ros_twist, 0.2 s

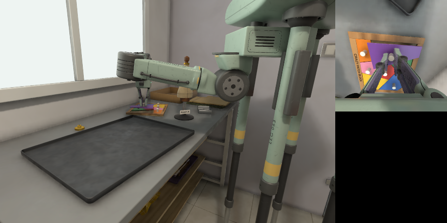R 578 -408 64, 0 0 -100, 100 -3 0, 12. Base. Camera 443 665 319, -1 -96 -27, -100 0 2

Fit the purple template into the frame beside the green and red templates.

twist: {linear: {x: 0.000, y: -0.001, z: -0.052}, angular: {x: 0.00, y: 0.00, z: -0.04}}
gripper: {position: 0.000}
cmd_vel: {linear: {x: 0.000, y: 0.000}, angular: {z: 0.00}}
